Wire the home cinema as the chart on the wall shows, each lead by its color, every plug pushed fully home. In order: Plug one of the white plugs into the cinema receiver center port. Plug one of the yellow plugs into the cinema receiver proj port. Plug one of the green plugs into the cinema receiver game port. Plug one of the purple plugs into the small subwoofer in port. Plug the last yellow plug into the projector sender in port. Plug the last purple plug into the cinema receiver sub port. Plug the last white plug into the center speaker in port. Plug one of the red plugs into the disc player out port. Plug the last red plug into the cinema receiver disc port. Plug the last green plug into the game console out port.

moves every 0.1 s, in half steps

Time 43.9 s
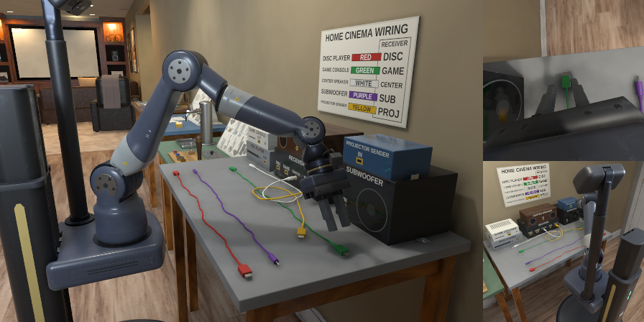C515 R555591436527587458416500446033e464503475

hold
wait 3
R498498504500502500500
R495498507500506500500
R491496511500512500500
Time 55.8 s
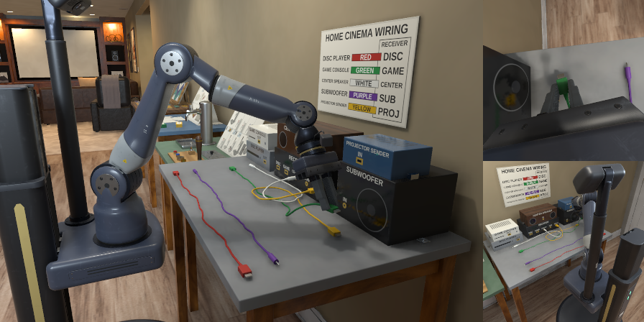C515 R551580447529586458418500443020e457497480

R468432583502464500500
R466444585500466500500
R463454592500466500500
R461468594502466502500
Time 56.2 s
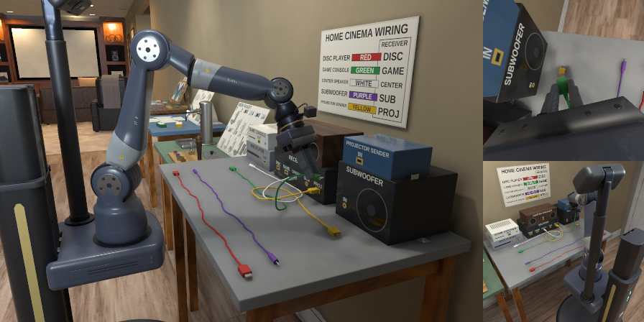C515 R544568466539586467436500424020e441490485

R460478598502464502500
R460486602500464500500
R460492602500466500500
R460498604502466500500
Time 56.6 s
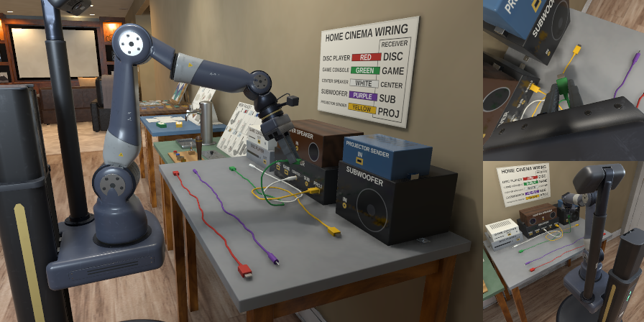C515 R535564488546586478458499409020e429487488

R462504602502464500500
R462508604502464502500
R464514600502466502500
R468522601502464500500
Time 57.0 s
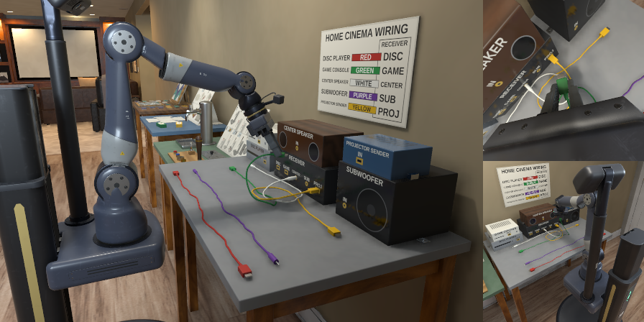C515 R527566511549587491483500401020e423486490

R472532599500464500500
R479542596500466500500
R483550595502466500500
R489560589502464500500
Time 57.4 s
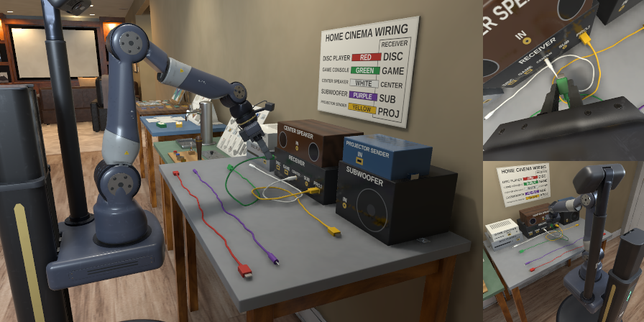C515 R521574532550586504509499400020e425486493

R496566584502466500500
R503566575502470500500
R510562566502474500500
R518550550500482500500
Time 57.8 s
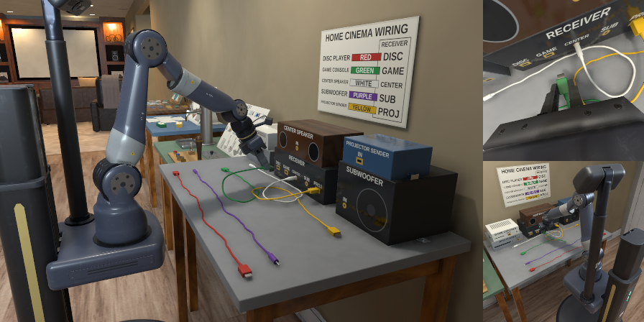C515 R521588549548587516532500405020e435489501

R520538537500490500500
R516526522
R511512509
R506504503
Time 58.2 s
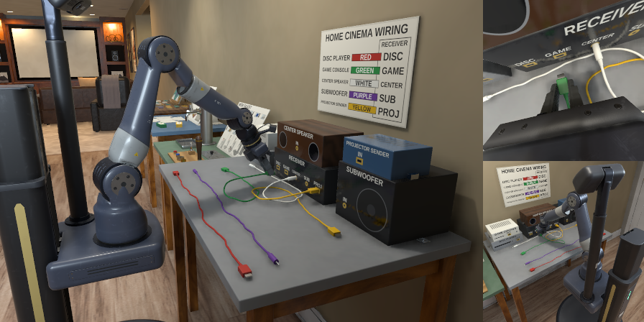C515 R525594555547587518536500407020e441493506

hold
hold
hold
hold
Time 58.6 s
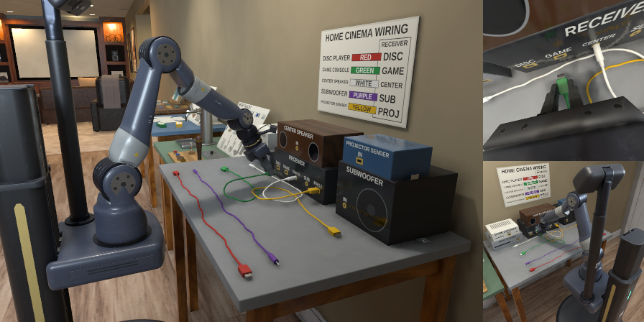C515 R525595555547587518536500407020e442493506

R500498498
R500498496
hold
hold
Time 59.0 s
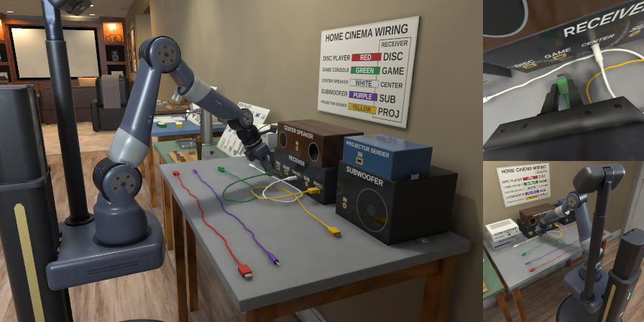C515 R525595555547587518536500407020e442493506

hold
hold
hold
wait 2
R506498499
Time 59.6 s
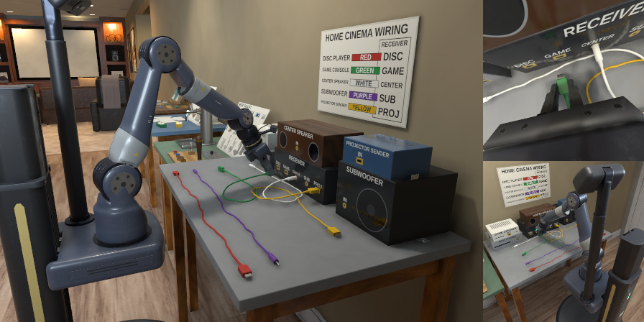C515 R525595555547587518536500407020e442493506

R514496500
R522496499
R526496499
R524498501
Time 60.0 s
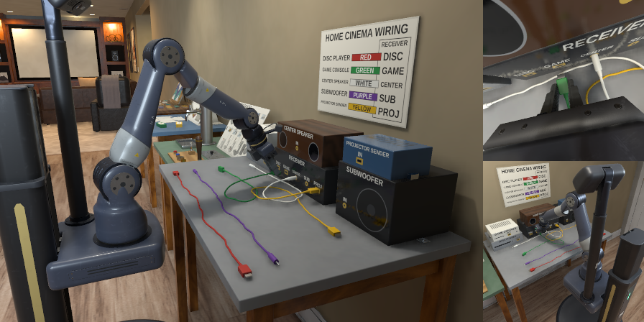C515 R530594555547587518536500407020e444494507

R520498504
R514498504
R508500501
hold
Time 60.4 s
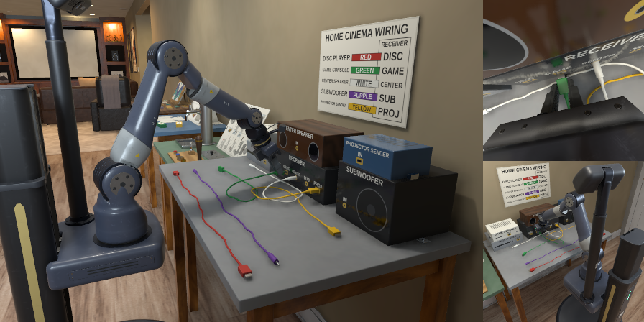C515 R533594556547587518536500407020e447495508

hold
hold
R502498500
R504498500
R506498501
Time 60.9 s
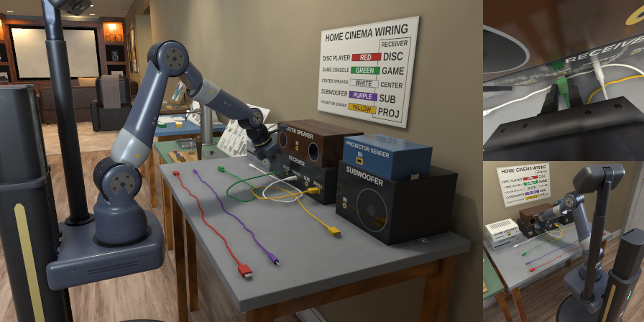C515 R534594556547587518536500407020e447495508

R504498500
hold
hold
hold
R504496500
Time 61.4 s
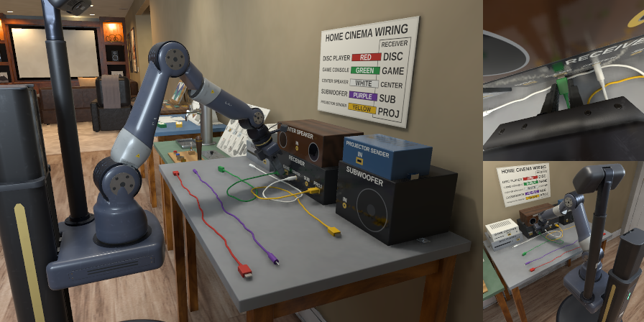C515 R534594556546587518536500407020e447496508

R508496503
R514496504
R519496506502498496500
R521496507
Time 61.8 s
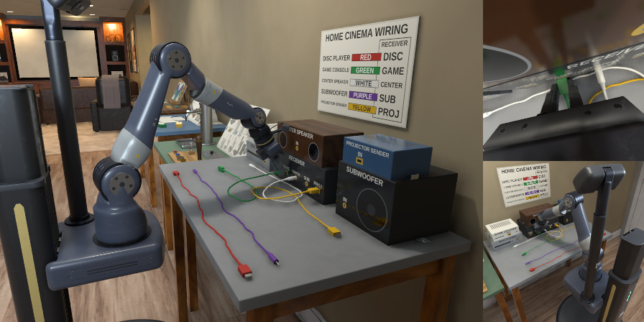C515 R536594557546587518537500407020e449496509

R519496506503500494500
R515496506
hold
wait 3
R506496501
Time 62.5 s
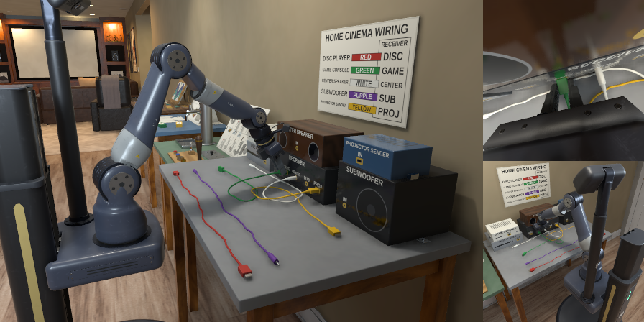C515 R536594557546587518536500407020e449497509

R496496498502500496500
hold
R496496498
hold
hold
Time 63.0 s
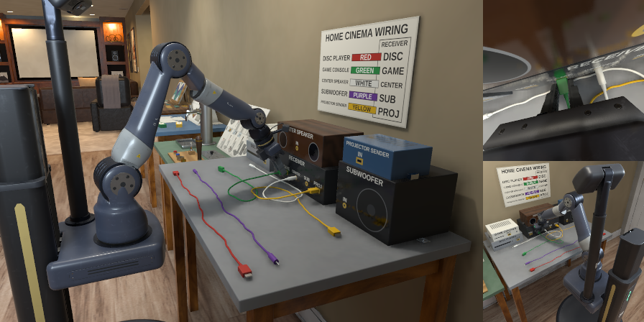C515 R536594557547586518536500407020e449496509

R496496498500500500513
hold
hold
hold
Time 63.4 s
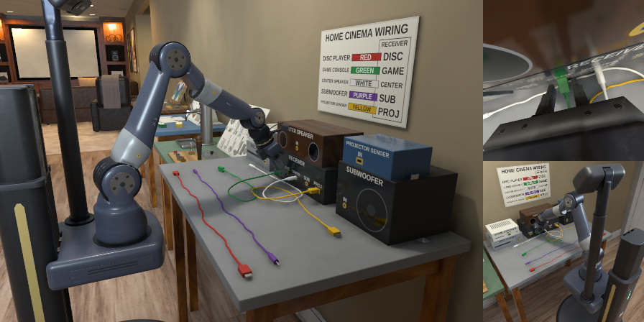C515 R536594557547586518536500407033e448496509

hold
hold
R496494496
R491486495
R483478488500502500500
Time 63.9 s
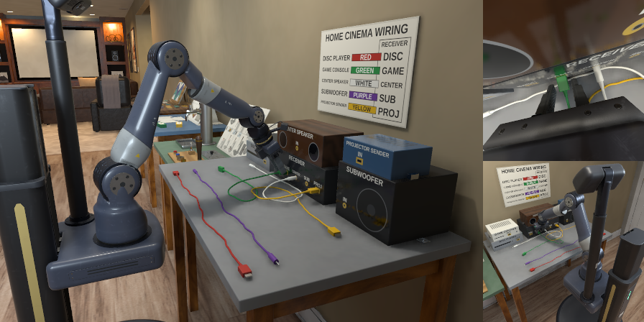C515 R534592556547586518536500407033e447495508

R476472479500504500500
R468466464500510500500
R461462451500516500500
R462466433500524500500
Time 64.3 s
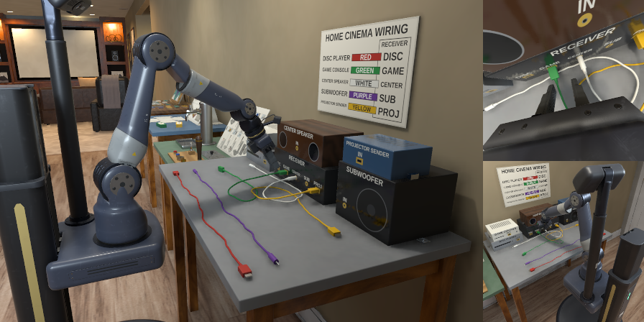C515 R527585548548586514527500404033e439491503

R465474417500530500500
R475482404500534502500
R484488399500536502497
R496494397500536502500
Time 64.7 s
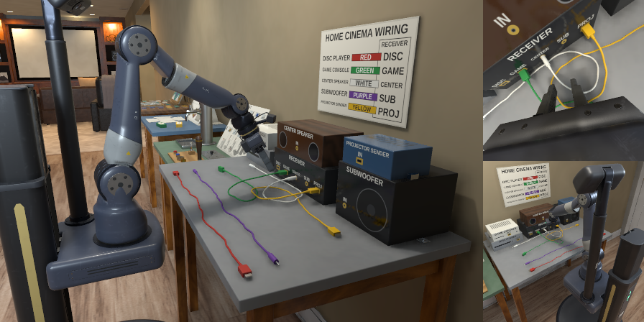C515 R523582530550587503506501400030e429487495

R502498394498536500500
R505500392498536500500
R502500394500536502500
R496502395500536502500
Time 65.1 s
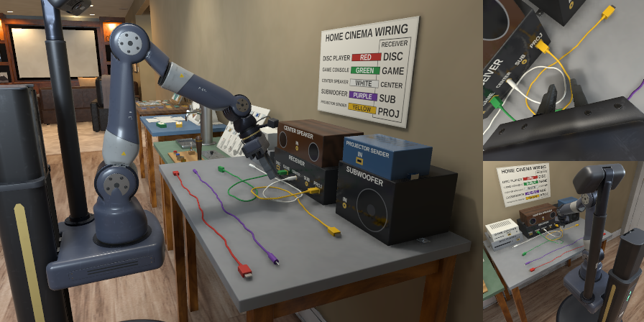C515 R524582504547587489476501403030e426486491

R493502392498536500500
R491502392498536500500
R487504392500536502497
R487506392500536502500
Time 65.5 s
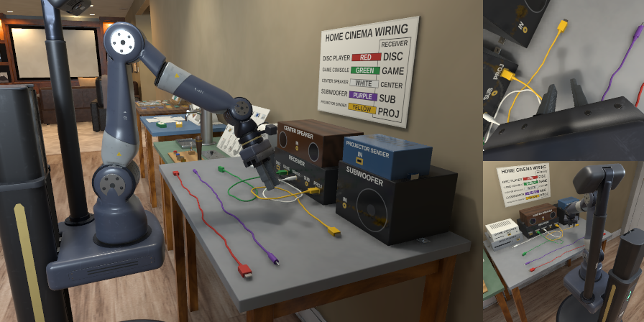C515 R521583481542588477451501413027e425486487

R487506390500538500500
R487508392500538500500
R486508394500536502500
R487512392498536502500
